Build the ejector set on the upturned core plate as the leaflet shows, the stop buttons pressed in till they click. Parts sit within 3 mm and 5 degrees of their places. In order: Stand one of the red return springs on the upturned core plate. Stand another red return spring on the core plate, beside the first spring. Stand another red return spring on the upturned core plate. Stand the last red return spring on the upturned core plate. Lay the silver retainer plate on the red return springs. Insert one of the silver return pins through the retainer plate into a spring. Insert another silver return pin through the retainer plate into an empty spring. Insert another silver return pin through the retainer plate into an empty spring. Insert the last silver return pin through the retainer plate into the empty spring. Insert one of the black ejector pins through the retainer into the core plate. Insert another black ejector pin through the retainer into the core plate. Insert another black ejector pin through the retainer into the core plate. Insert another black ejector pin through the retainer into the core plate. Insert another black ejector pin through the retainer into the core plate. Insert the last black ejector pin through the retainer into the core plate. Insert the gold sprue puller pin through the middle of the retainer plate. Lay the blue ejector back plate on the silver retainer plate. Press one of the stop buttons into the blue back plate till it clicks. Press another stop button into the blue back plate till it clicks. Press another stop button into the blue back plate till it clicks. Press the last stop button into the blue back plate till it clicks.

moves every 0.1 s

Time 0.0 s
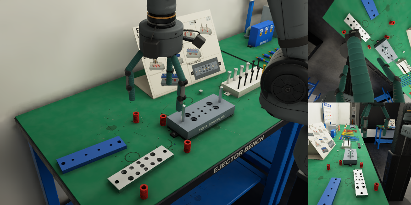C534 R503613419499600500438500578128e547508395

hold
R500502500
R500508500e500508500
R500516500e500517500
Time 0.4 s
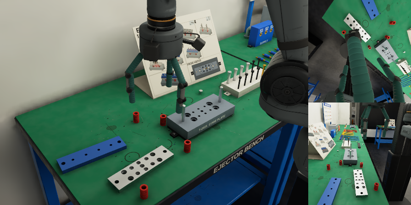C534 R503614419499600500438500578128e547509395

R500522500e500522500
R500526500e498522501
R500524500e498521501
R500521500e499520500
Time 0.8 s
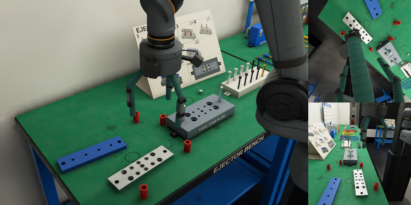C534 R503626419500600500438500578128e546519395

R500519500e500520500
R500519500e501520500
R500519500e501520500
R500520500e500520500
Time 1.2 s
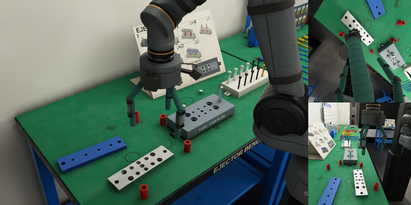C534 R503635419500600500438500578128e546528395

R500517500e501519499
R500510500e503515498
hold
hold
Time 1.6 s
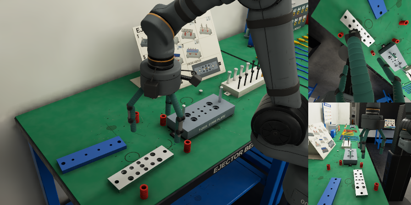C534 R503638419499600500438500578128e547534394

hold
hold
hold
R499501498500502500460
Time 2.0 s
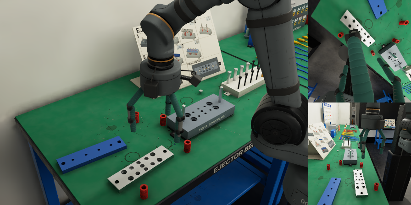C534 R503638419499600500438500578128e547534394

R498502496500505500460
R496503492500510500460
R495505489500514500460
R494506487500517500460
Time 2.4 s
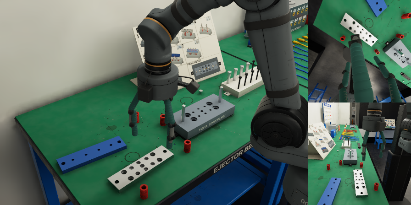C534 R501640415500600499452500588102e545534393

R493506486500518500460
R493507486500518500460
R494507485500519500460
R493506485500519500465
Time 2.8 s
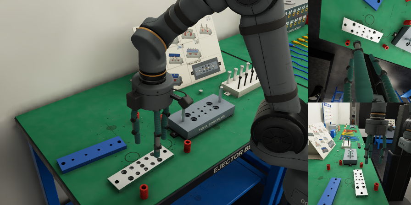C534 R498643409500600499479501598065e542535389

R493506486500518500500
R493507486500518500500
R493508486500518500500
R493509486501518500500
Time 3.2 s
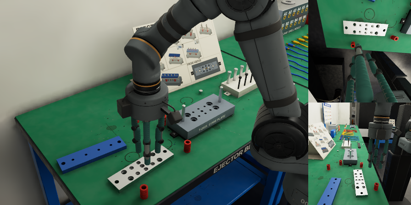C534 R495646402500600499507501600044e538536385

R493512486501518500500
R494520486500518501500
R494527487500516501500
R495531490500512500500
